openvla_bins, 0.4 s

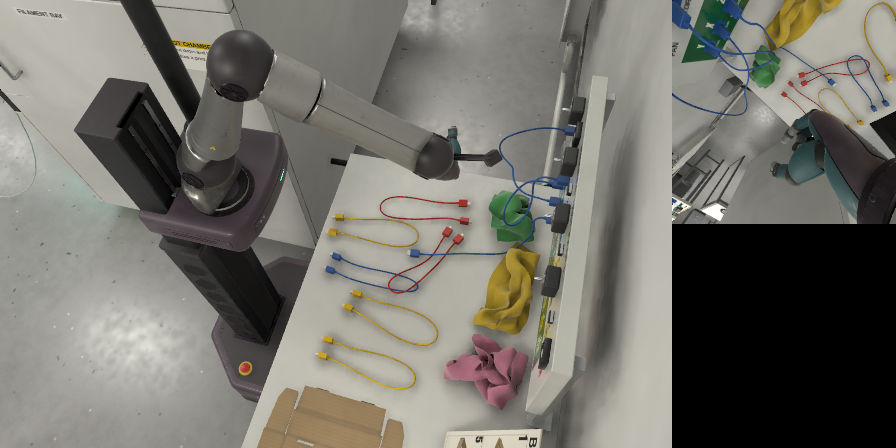R 245 -172 1170, 26 -68 69, 15 73 67, 19, tips 15 23 125, 15 71 125, 6 44 74, -10 40 66, -22 39 60. Base. Camera 1276, -14 -50 -85

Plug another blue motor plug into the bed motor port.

106 159 147 95 137 48 50 128 128 128 128 128 128 128 128 128 128 128 128 128 128 128 128 128 128
